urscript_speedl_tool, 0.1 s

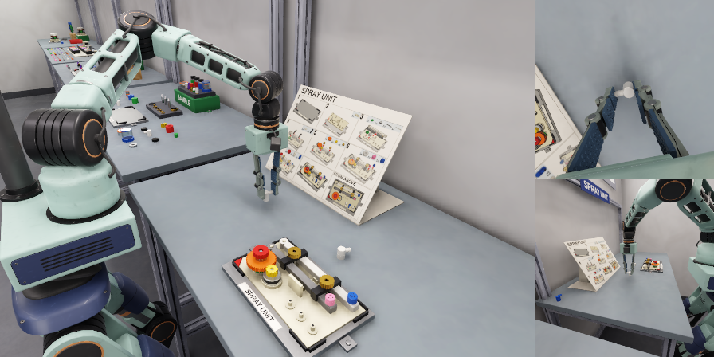R -5 468 820, 0 100 0, -86 0 -50, 29. Base. Camera 525, -1 47 88, 100 1 0

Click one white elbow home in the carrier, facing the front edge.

speedl(in_tool([0.007, 0.002, -0.010, 0.00, 0.00, 0.00]), a=5)
rq_move(255)
set_base([0.000, 0.000, 0.00])
